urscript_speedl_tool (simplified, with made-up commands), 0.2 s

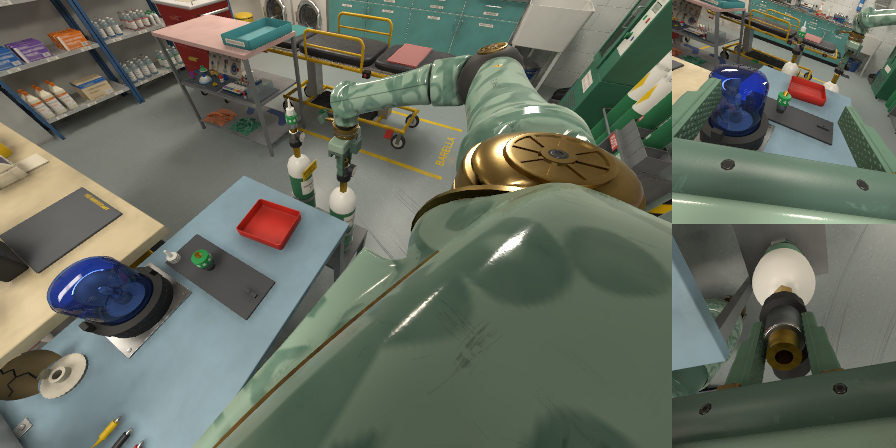R 26 479 556, 0 100 0, 49 0 87, 33. L -465 336 -40, 25 7 97, 97 -4 -25, 110. Base. Camera 575, 0 82 58, 100 0 0

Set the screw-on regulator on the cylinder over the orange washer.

right: speedl(in_tool([0.001, 0.004, -0.006, 0.01, -0.03, 0.89]), a=5)
right: rq_move(213)
left: speedl(in_tool([0.000, 0.000, 0.000, 0.00, 0.00, 0.00]), a=5)
left: rq_move(0)
set_base([0.000, 0.000, 0.00])
